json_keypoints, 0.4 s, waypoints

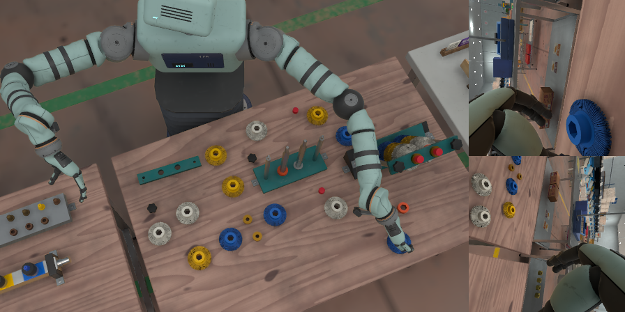R 589 -310 312, 53 -25 -81, 42 91 0, 81, tips 13 -10 103, 18 89 104, 3 90 105. L 654 645 54, -11 58 -81, -96 -27 -6, 51, tips 13 -8 104, 18 -72 106, 3 -71 105. Base. Camera 1006 151 1525, -39 -1 -92, -1 100 -1
{"right": {"points": [525.6, -280.0, 409.0, 568.4, -355.3, 311.9, 610.4, -263.9, 311.6], "thumb": [12.7, -10.4, 103.3], "index": [17.8, 89.0, 104.3], "middle": [3.4, 89.7, 105.3]}, "left": {"points": [667.1, 575.3, 150.6, 619.9, 635.7, 51.7, 688.2, 654.5, 56.1], "thumb": [13.0, -7.8, 104.4], "index": [17.8, -71.6, 105.7], "middle": [3.5, -71.2, 105.3]}, "base": [0.0, 0.0, 0.000]}

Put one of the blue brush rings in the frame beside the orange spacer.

{"right": {"points": [525.7, -280.1, 409.0, 568.4, -355.3, 311.8, 610.4, -263.9, 311.6], "thumb": [12.6, -10.3, 103.3]}, "left": {"points": [667.0, 575.6, 122.8, 620.7, 635.6, 23.3, 688.9, 653.9, 27.7], "thumb": [13.1, -7.6, 104.4], "index": [17.8, -71.9, 105.7], "middle": [3.5, -71.3, 105.3]}, "base": [0.0, -0.1, 0.000]}
